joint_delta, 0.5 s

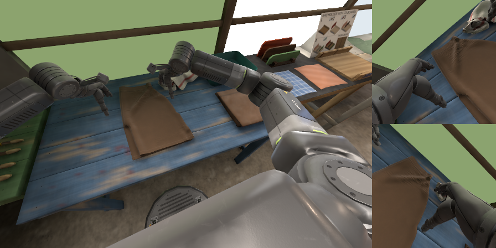R joints 76 38 -68 97 52 -74 49, 576 -131 921, -1 7 -100, 99 14 0, 96, tips 15 -12 123, 22 105 124, 4 106 125, -13 107 121, -28 105 102. L joints 84 40 -79 97 56 -68 54, 576 135 920, -1 -7 -100, -99 14 0, 96, tips 15 12 123, 21 -102 125, 4 -107 126, -13 -107 122, -28 -104 102. Torso joints 257. Base. Head -22 52. Camera 98 -27 1334, 51 -23 -83, -37 -93 3

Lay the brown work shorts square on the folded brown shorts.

R500500500501500499500499t500500500i500500500m500499500r500499500l500500500 L500501500501500500501499t500500500i500496498m500500500r500500500l500500500 B499509475
